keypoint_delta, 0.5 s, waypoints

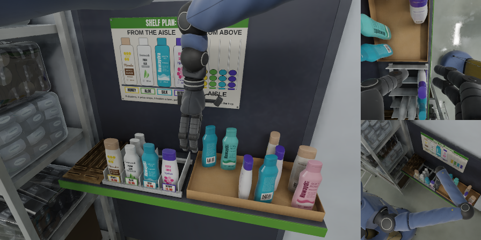R 34 377 608, -1 100 -1, -29 -1 -96, 55, tips 0 -39 177, 15 39 178, -15 38 178. Base. Camera 605, -1 45 90, 100 2 0

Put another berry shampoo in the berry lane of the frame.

R676498466505500506499502498t500500500i500500500m500500500 B500500500
